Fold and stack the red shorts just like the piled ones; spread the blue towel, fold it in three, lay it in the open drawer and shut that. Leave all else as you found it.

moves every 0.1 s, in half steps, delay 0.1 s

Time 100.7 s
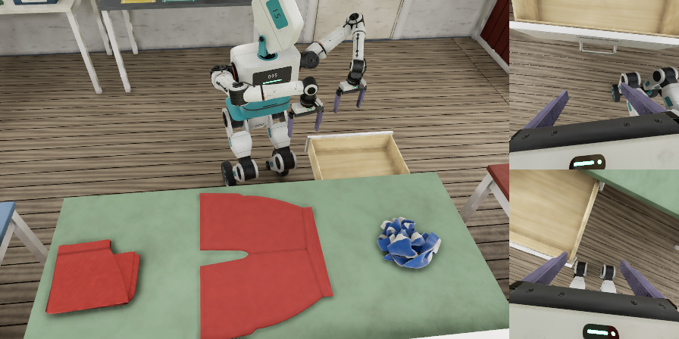C549 R561806575500600500405500468128e487750574 L629827644500600500405500468128e636742716

hold
R489486492496502501500 L500480488496502499500
R469464480492506499500 L502452469491504497500
R456448474488510498500 L502432457488504498500
R453444471488510498500 L503430455488504498500
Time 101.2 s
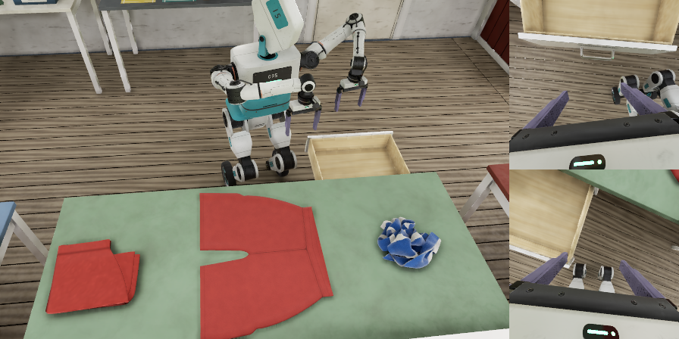C549 R555799571501600494404499472128e481746573 L629818638501600494405500470128e636742716

R455446470488510500500 L503430455488506498500
R455446470486510500500 L501430455488506498500
R453446473486510500500e457460512 L503430453488504498500
R453446473488510498500e455450521 L503430453486504498500
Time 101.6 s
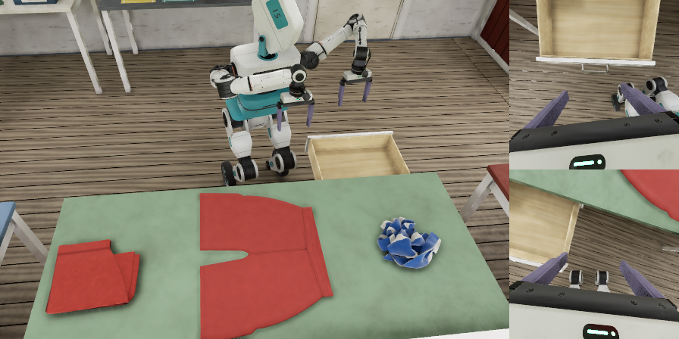C549 R545787565501599484402498479128e472738575 L630802628503599485404499473128e637740712

R453446471488510498500 L503428455486506498500
R455444472488510500500e462466518 L503428455487506496500
R455446470488510500500e463460526 L503430455487506496500
R453446471486510500500e463464526 L501430455486504498500
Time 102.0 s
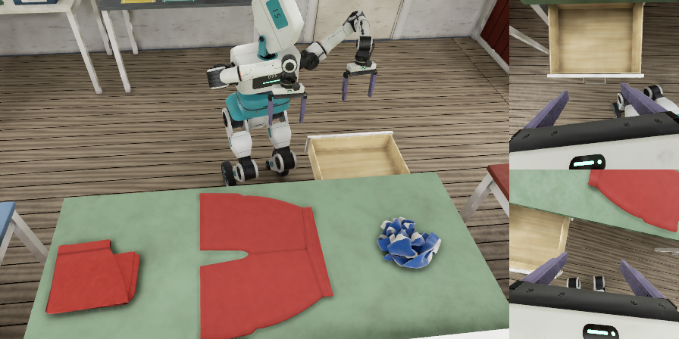C549 R537776559501597475401497486128e465732578 L630788619504597476403499477128e636736709

R453446473486510500500e465472521 L501428455486504498500
R453446473488510500500e466468527 L503428453487506496500
R453446471488510498500e468468531 L503430453487506496500
R455444470486510498500e470472529 L501428455486504498500
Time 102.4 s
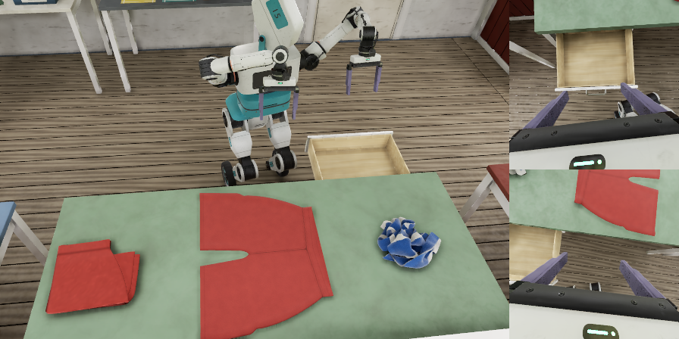C549 R525763552500594465400498495128e454723586 L631770608505594466402499482128e631727703

R455444472486510500500e472470532 L503428455486504498500
R453444473488510500500e474474532 L503428455486506498500
R453446471488510498500 L503428455485506496500
R453446471486510498500 L501428455485504496500e491484469
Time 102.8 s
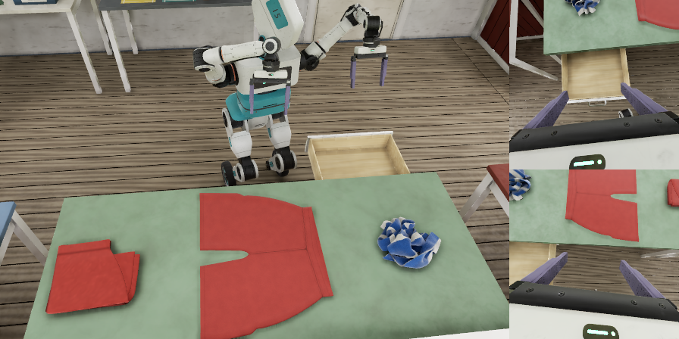C549 R516752546498590457400498502128e450718591 L631756599505590457401499486128e629722699

R453444473486512500500 L501428455488504498500e497486464
R453444473486510500500 L503430455488506498500e494486462
R467460479490508499500 L503450467490504498500e496492474
R484484490 L500478486
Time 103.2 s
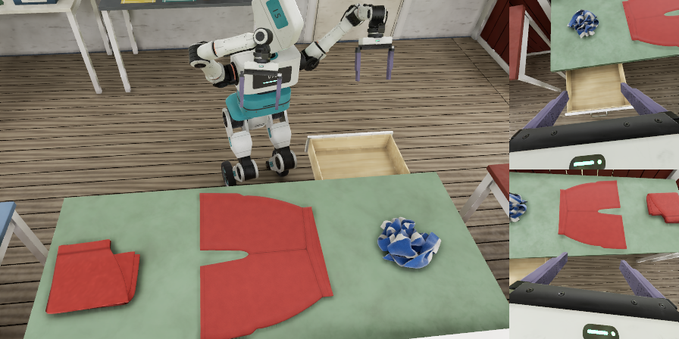C549 R505740540495585448401500510128e445716595 L632740589505585448401500490128e627718690

hold
L502500500
hold
R500496500 L500494500
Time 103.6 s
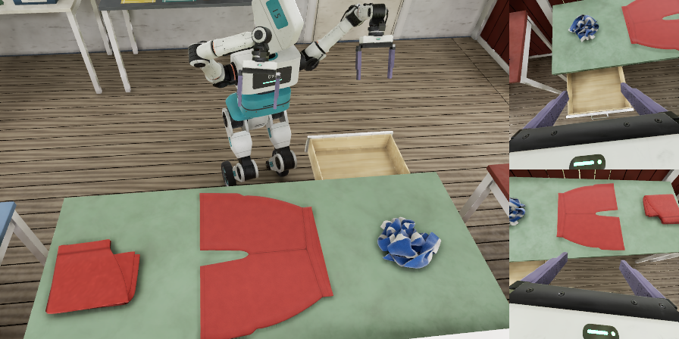C549 R505739540494585447401500511128e445716595 L632739589505585448401500489128e627718690

R500484500e498484500 L500484500e502486502
R500468502e498466500 L500468500e502468502
R500456502e500456500 L500456500e500458502
R500448500e504454501 L500448500e496454499
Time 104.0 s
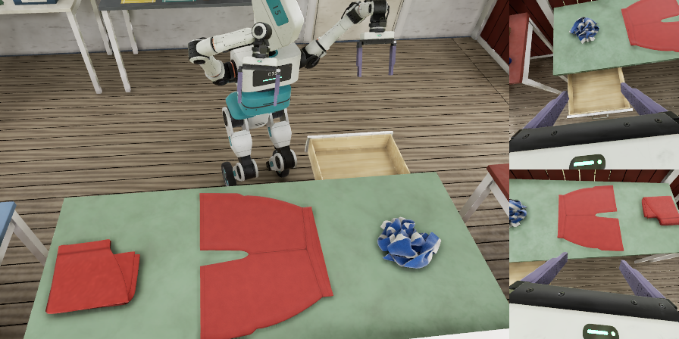C549 R505732540494585447401500511128e445709595 L632732589505585447401500489128e627712689

R500450498e504456501 L500450500e496454499
R500454500e500458502 L500456500e498458500
R500458500e500460500 L500460500e500460502
R500462500e498460500 L500462500e502462502
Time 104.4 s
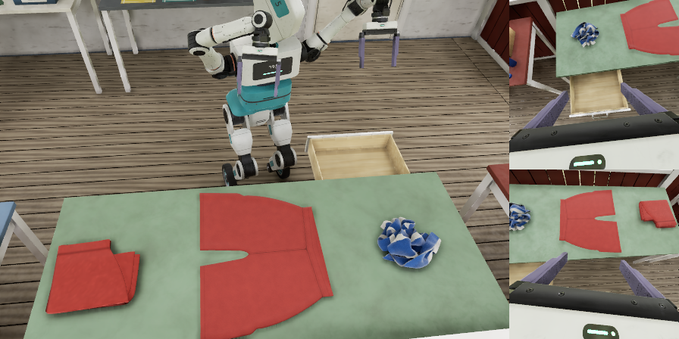C549 R505722540494585447401500511128e446700595 L632722588505585447401500489128e626702689

R500462500e498460500 L500462500e502462502
R500464500e498462498 L500464500e503462504
R500474500e493464497 L500474500e505466507
L500488500
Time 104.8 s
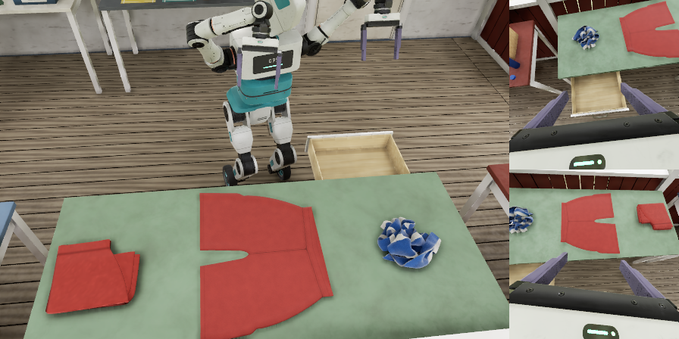C549 R505715540494585447401500510128e445693595 L632715589505585448401500489128e627696689

hold
hold
R500496500
hold
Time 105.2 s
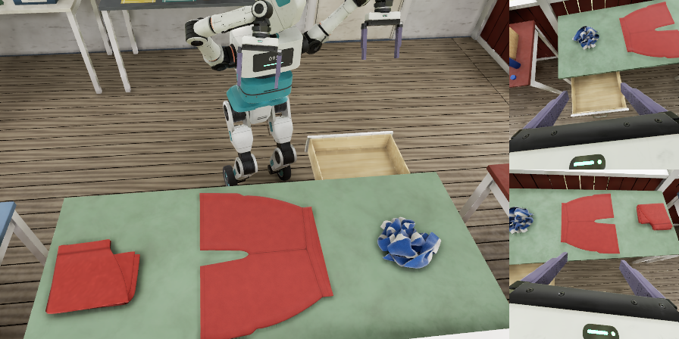C549 R505714540494585448401500511128e445691595 L632714588505585448401500489128e627693690

B500500499
L500500500 B500500493
B500500482
B500500469
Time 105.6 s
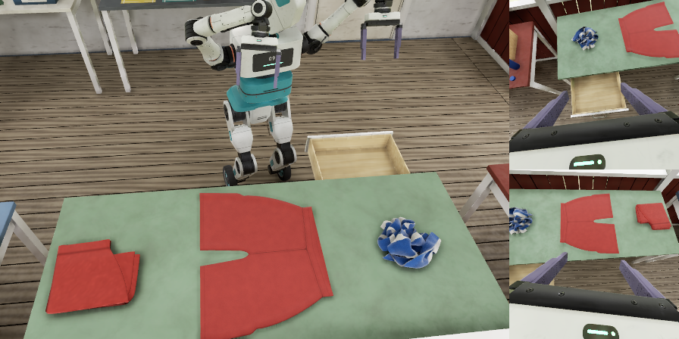C549 R502714540493585448401500513128e443691597 L630714586504585447400500492128e627693687

L498500498 B500500456
R496500499 B500500446
L498500498 B500500438
R498500500 L498498498 B500500431
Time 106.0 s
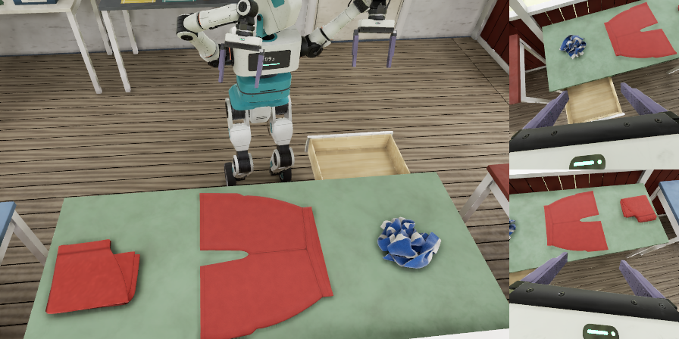C549 R480714543485585449404500529128e431691609 L614714568496585448400500508128e628693668

B500500427
B500500426
L500500500 B500500428
L500500500 B500500431
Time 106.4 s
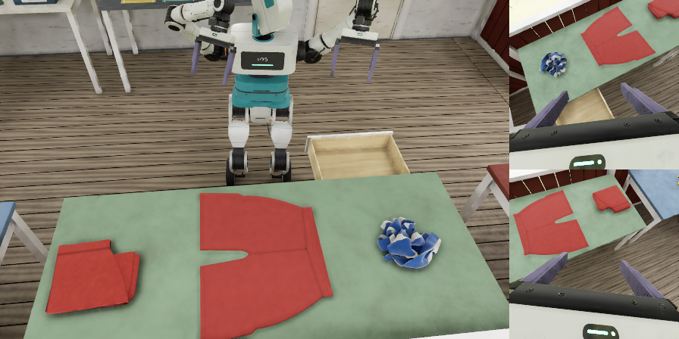C549 R452714554474585454413500549128e419691629 L587714548484585450405500530128e623693643

B500500437
B500500445
B500500455
R502500500 L502500502 B500500466
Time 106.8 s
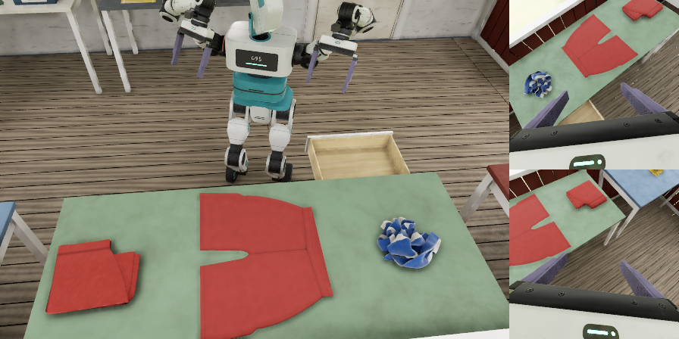C549 R432714567467585459423500564128e412691646 L564714537476585453411500546128e616693624

B500500479
L504500499 B501500492
R504500499 L504500499 B507500499
B518500501
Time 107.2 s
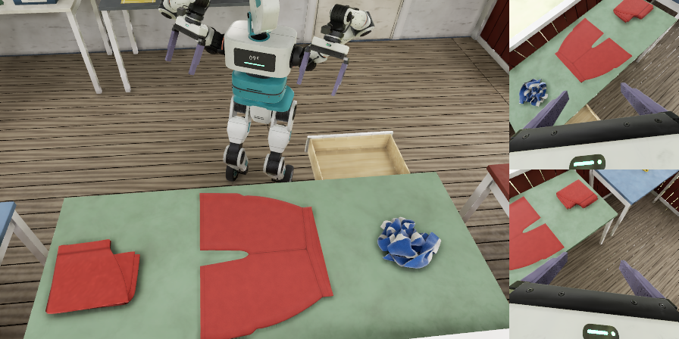C549 R428714569465585460425500567128e411691649 L559714535474585454413500549128e614693619

B531500500
L497502494500500500500 B542500500
R497502494 B551500500
B558500500
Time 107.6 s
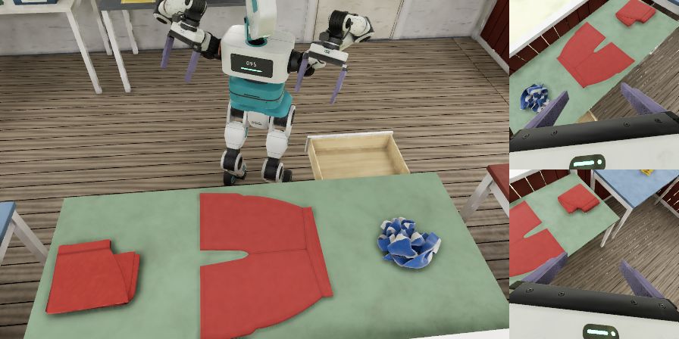C549 R423714553465585460425500566128e406691632 L555714518474585454413500549128e610693603

L500502498 B562500499
B562500500
B560500500
B556500500
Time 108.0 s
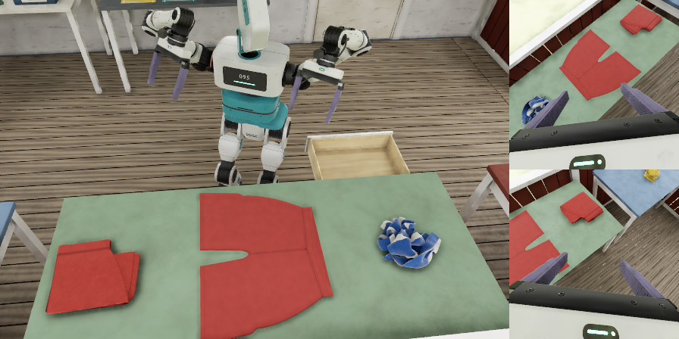C549 R415714526465585461425500567128e399691606 L547714492474585454413500549128e602693577

B549500500
B540500500
B529500500
B516500500
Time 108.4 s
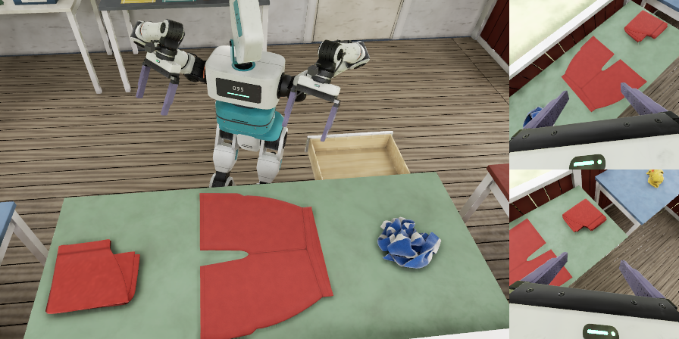C549 R410714508465585461425500567128e393691588 L541714473474585454413500549128e597693559

B505500502
B499500512
B498500528
L504500499 B500500544
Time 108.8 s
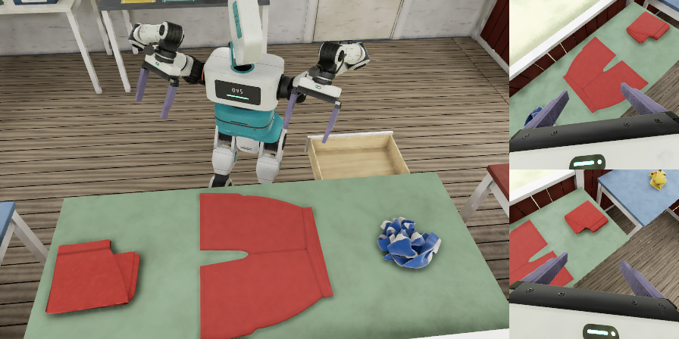C549 R414714504467585459423500563128e394691583 L546714475476585453411500546128e598693562

R504500497 B501500556
R504500497 B501500563
L502500502 B500500567
B500500566
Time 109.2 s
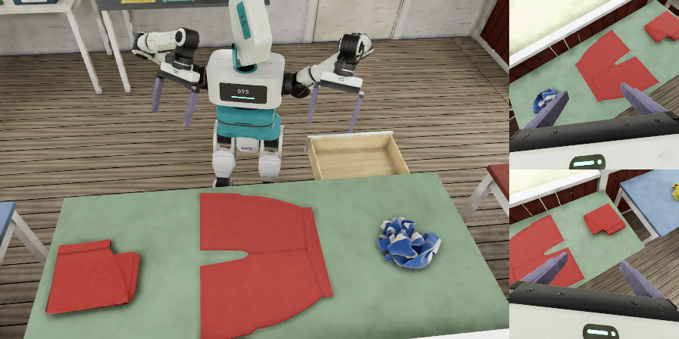C549 R436714490475585454412500548128e401691565 L572714487485585449404500528128e606694582

B500500559
B500500549
B500500536
R498500500 L498500498 B500500520
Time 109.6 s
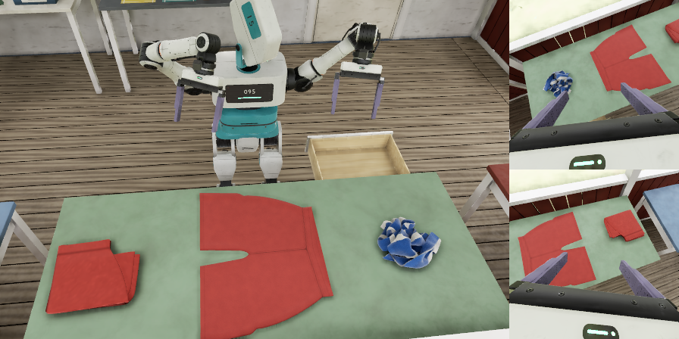C549 R455714483482585450406500534128e410691551 L590714501493585447401500513128e609694600

R496500501 L496500499
hold
hold
hold
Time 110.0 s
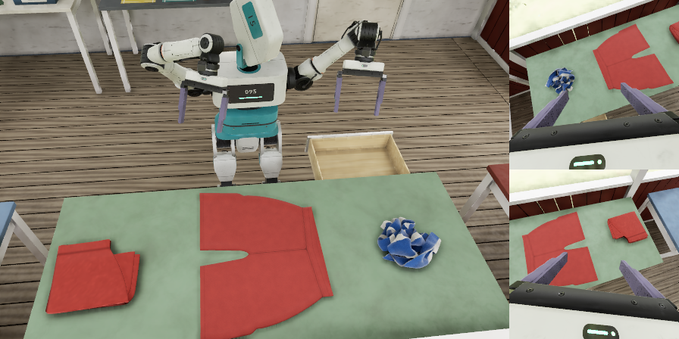C549 R456714483483585450406500533128e410691550 L590714501493585447401500512128e609694601

hold
hold
L504502501
L513504504500498502500
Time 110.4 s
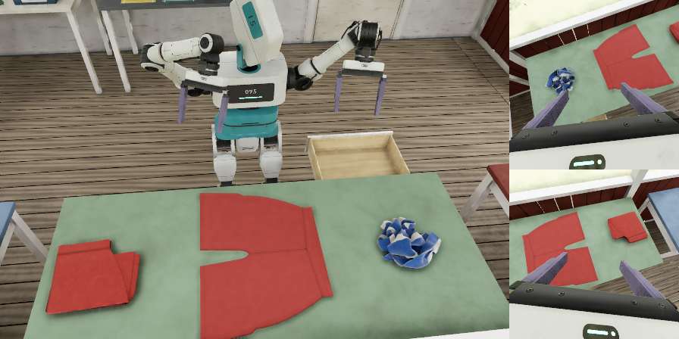C549 R456714483483585450406500533128e410691550 L591714501493585447401500512128e609693601

L524506509498494502500
R500500500 L534508513499492504500e511510521
L543514518501492504500e512512525
L550520521501490506500e518518528
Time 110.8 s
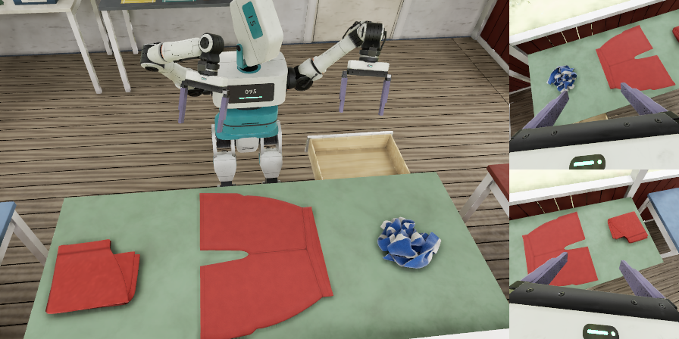C549 R456714483483585450406500533128e410691550 L597716504494584447400498508128e611695604

L554526524499490508500e521524531
L559532528499488510500e523530535
L559542530501488510500e525536535
L555550528502490512500e527540532
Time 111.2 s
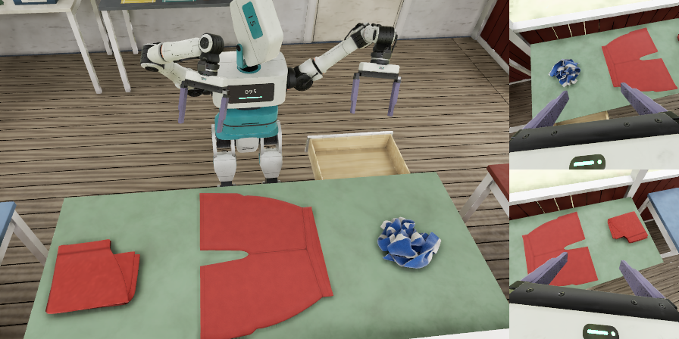C549 R456714483483585450406500533128e410691550 L611724510492584446401490499128e617703613

L550560527502490514500e529548532
L542570526504492516500e530554528
L532578524505496518500e530560524
L519586517505498519500e527564518
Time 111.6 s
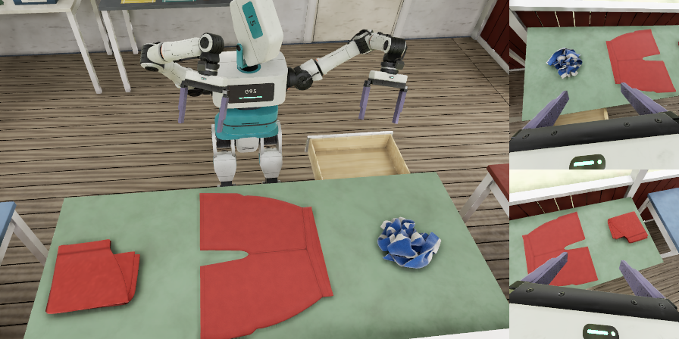C549 R456714483483585450406500533128e410691550 L620739516485583446403478493128e624716619

L504592512505502521500e526568512
L488596504505506519500e526572500
L475596494505512518500e526576486
L459596486505516518500e524578470
